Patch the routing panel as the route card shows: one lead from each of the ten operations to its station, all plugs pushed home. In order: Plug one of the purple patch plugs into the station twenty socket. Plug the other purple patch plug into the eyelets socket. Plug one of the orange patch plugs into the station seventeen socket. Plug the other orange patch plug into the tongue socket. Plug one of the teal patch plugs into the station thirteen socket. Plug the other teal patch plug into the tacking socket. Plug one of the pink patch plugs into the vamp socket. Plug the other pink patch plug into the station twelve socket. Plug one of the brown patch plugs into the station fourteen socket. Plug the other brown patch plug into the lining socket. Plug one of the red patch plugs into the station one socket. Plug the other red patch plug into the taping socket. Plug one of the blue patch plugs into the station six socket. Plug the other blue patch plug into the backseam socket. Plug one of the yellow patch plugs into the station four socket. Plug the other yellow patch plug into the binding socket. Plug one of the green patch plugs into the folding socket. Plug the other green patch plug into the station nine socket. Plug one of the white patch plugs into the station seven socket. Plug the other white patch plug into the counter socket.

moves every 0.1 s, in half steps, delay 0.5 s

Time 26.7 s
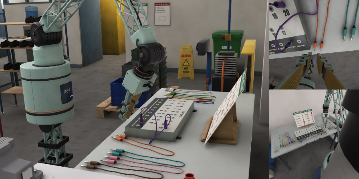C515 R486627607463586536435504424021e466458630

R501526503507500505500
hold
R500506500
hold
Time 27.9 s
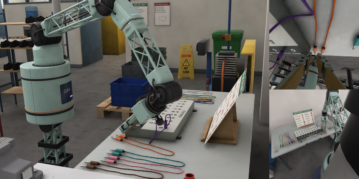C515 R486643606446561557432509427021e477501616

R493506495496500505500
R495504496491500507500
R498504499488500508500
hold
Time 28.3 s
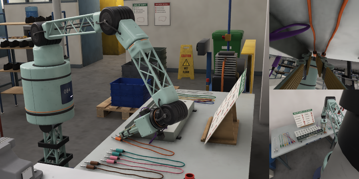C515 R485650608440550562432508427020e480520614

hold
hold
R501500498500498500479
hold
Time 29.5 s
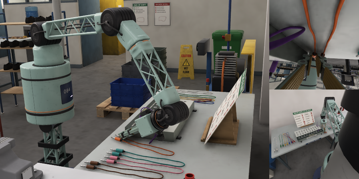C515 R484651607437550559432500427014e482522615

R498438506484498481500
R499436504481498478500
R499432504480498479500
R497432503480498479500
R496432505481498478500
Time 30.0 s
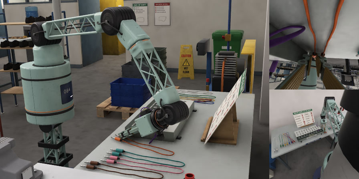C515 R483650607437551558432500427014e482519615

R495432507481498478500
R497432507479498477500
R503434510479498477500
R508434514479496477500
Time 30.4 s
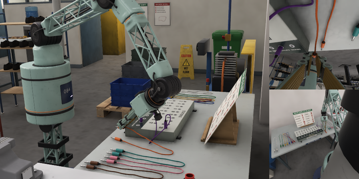C515 R483635609446569548433499426014e475482623

R518440515477494476500
R527448519477492476500
R535456520478490474500
R541468520478490472500
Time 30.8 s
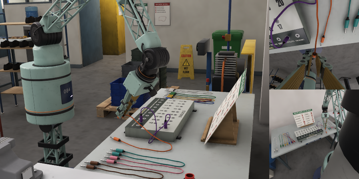C515 R482622610456582537434499425014e468460630

R547478522478490472500
R550488521479490471500
R551492524479490471500
R550492521480490469500
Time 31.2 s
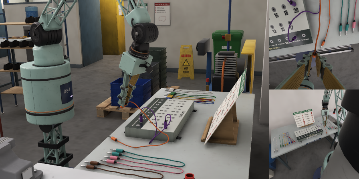C515 R485610613471594520437497422014e459436645

R552494522482488469500
R552496522482490468500
R554506521482490468500
R554518521485490466500
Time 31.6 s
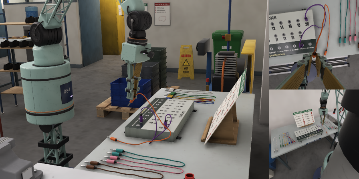C515 R495605618489599502443495418014e454423659

R549536519487492467500
R535560516488494470500
R520574516491496473500
R503572508494498476500
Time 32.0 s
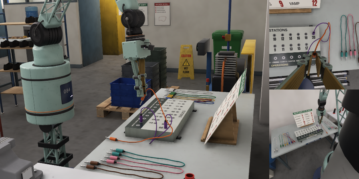C515 R506604623511599487449495414014e452417668

R494560504498500482500
R494546500500500489500
R496534499
hold
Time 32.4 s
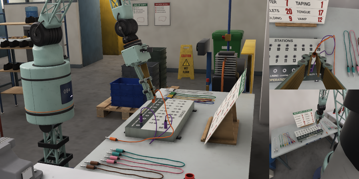C515 R517613627536591477453496412014e461425665

hold
R498500499
hold
hold
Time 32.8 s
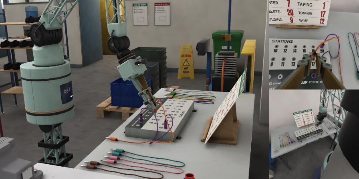C515 R517624628545586475453499412014e467434658

hold
R500512500
R499524502
R499528502
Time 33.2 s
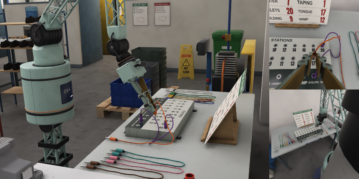C515 R517626628545586476453500412014e468436656

R499524502
R500522500
R500522500501500498500
R500524500
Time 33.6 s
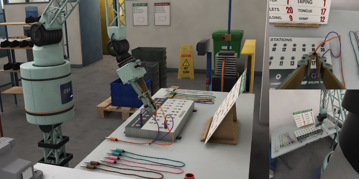C515 R517628628545586476453500412014e469438655

R500526500
R499524502501500503500
R499528502
R502524501
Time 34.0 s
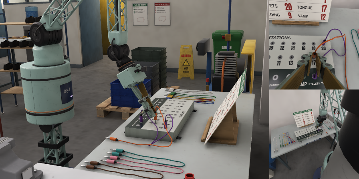C515 R517633628546585475453500412014e472443653

R500514500
R500506500
R499500502
R499498502
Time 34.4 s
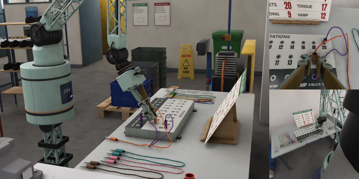C515 R517636628547585475453500412014e474446651

hold
hold
R499498502500500500510
R500498500502500501507
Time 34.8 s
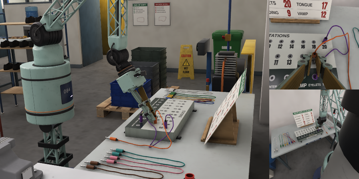C515 R517637628546585475453500412014e475447651

hold
R500500500
R497488503499498502500
R487466506500498504500
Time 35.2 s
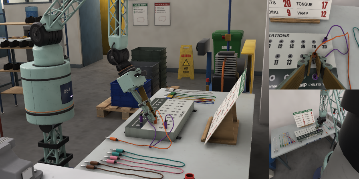C515 R517637628546585475453500412014e475447651

R484440509502496511500
R489422506505494521500
R493412502504492527500
R490406494506492530500
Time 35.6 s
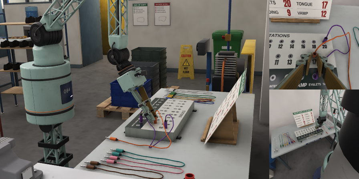C515 R516636628545586476453500412021e474445652

R477420482509496531500
R455448468512502535500
R440478455514506535500
R436498450516506536500
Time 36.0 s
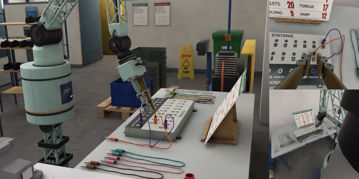C515 R514623629537590479456497410021e466433658

R437508452518506537500
R438514455517508539500
R438514455517508539500
R438518455516508536500
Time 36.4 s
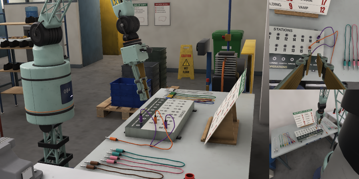C515 R506608625516598486459493409021e455419667

R441524458519508535500
R447532460519508535500
R456546464519508535500
R468558473519506535500
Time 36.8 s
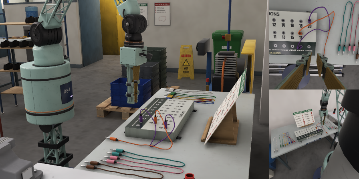C515 R492610615490600500456495410021e454424657

R479566481519502535500
R491570490518500532500
R498570495516498530500
R501568498515498527500
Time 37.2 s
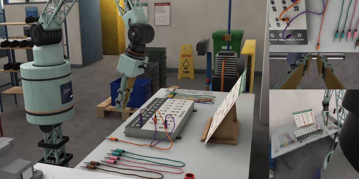C515 R480615606468593516452498412021e458438643

R503566499512498524500
R502552501508498518500
R502538501505498510500
R500522500502500505500
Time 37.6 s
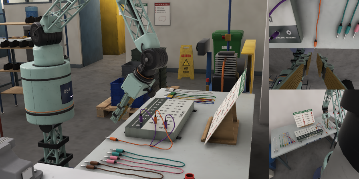C515 R476628602448580530450500413021e469463629

hold
hold
hold
hold
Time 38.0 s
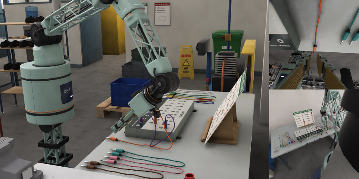C515 R477641602436567536451500413021e479491622

R496514505508500514500
R491530507516502525500
R489546506515502527500
R484540507512502520500
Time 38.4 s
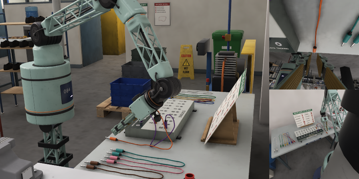C515 R477642602435567537450500413021e480493622

R491528507506502511500
R495518502
R497508501
hold
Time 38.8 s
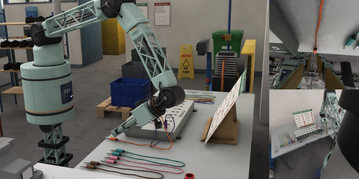C515 R475647603428555542449500414021e483509619

hold
R500500500498498499479
hold
hold
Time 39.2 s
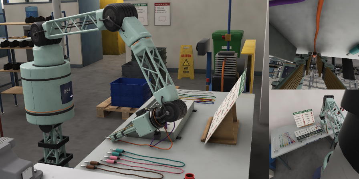C515 R474651603426550545449500414021e484518618

hold
hold
hold
hold
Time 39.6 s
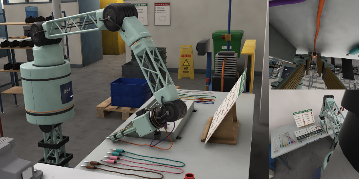C515 R474651603425550544449500414021e484517618

hold
R499476502497500492500
R499452504492498486500
R496434505487498478500
R497434503486498475500
R497432503486498475500
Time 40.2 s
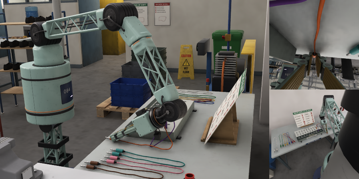C515 R474651603425550544449500414014e484517618

R497432503486498475500
R496430505485498477500
R495430507484498475500
R498432510484498475500
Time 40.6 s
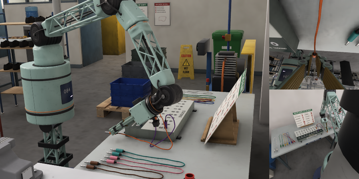C515 R473641604431561539451499413014e482500621

R501432515484498475500
R508434524484494475500
R518438532485492473500
R528450543484490470500
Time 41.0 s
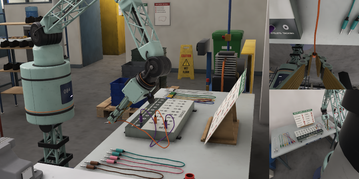C515 R472625605444578527453497412014e471463631

R537462553484486470500
R542474559485486471500
R544484560486486469500
R544490560490484466500
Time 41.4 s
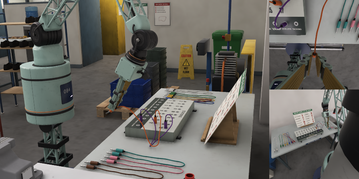C515 R473613610458589516456495411014e462443641

R545492560490484466500
R545494560491486467500
R545496562492486465500
R545498560493486463500
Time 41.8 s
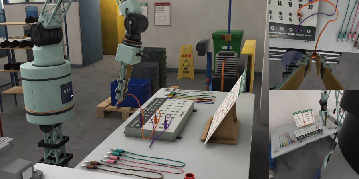C515 R483605623480598498465491407014e453421662

R545500562495486464500
R548508564497486464500
R548528570497488464500
R544554558498490465500
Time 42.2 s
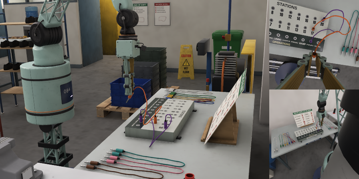C515 R492604634502599489472489404014e450414672

R530572539506494468500
R516582519511498472500
R502576505510502478500
R494558500508502486500
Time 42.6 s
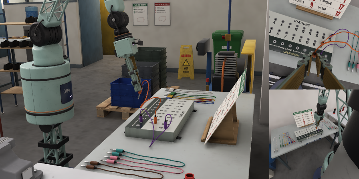C515 R502604647528595485480490403014e449410678

R497542497505502493500
R496524499
R498508499
hold
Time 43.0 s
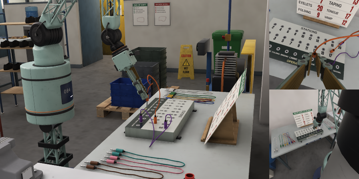C515 R508619655547587487480496402014e464424670

hold
hold
R500514500
R499524502
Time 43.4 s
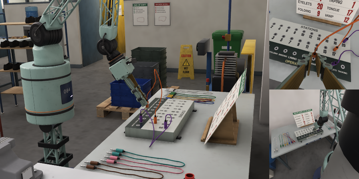C515 R507626655551585489479500402014e470436659

R499528502
R499524502
R500522500
R500522500
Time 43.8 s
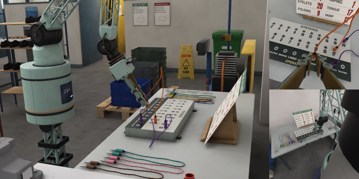C515 R507627655551585489479500402014e471437659

R500522500
R500526500
R499524502
R499526502
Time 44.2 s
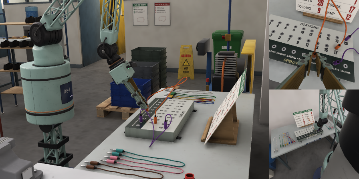C515 R507632655551585489479500402014e474442657

R500524500
R500514500
R499506502
R499500502
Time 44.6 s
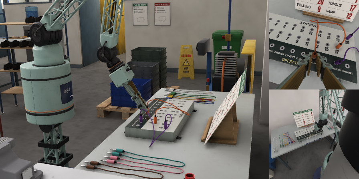C515 R507635655552584488479500402014e477446655

R499498502
hold
hold
R499498502500498500510
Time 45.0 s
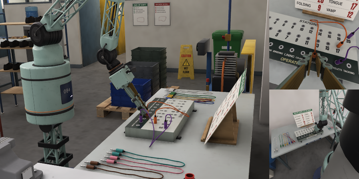C515 R507637655552584488479500402014e479450653

R499498502502498501507
R499498502502500501500
hold
R496486500499500502500
R486462503498498506500
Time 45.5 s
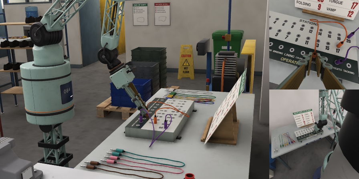C515 R507637655551585488479500402014e478449654

R481440504496496509500
R488426504496494516500
R495422502495492519500
R496416488496492522500
